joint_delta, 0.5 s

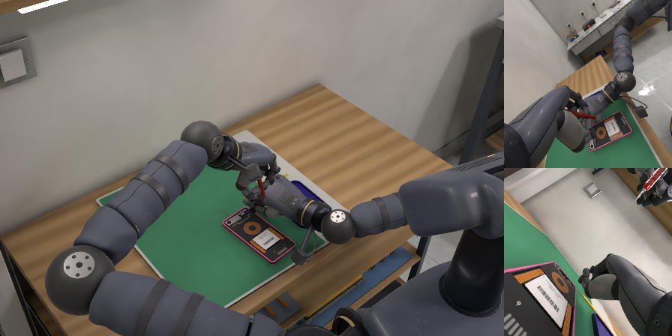R joints 69 24 -96 102 -25 -50 84, 609 68 836, 73 24 -64, 46 51 73, 0, tips 35 65 102, 20 42 63, 5 40 64, -10 38 59, -22 37 55. L joints 107 52 -95 107 116 -53 -14, 497 102 978, -1 -13 -99, -39 91 -12, 0, tips 18 -34 106, 19 -53 108, 7 -45 63, -10 -43 56, -22 -42 51. Torso joints 564. Base. Camera -283 470 1796, 69 -31 -66, -39 -92 2

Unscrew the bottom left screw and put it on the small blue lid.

R564542512562586496462500t500500500i500500501m500500500r500500500l500500500 L544538454551385557763499t500497498i501504498m500500500r500500500l500500501
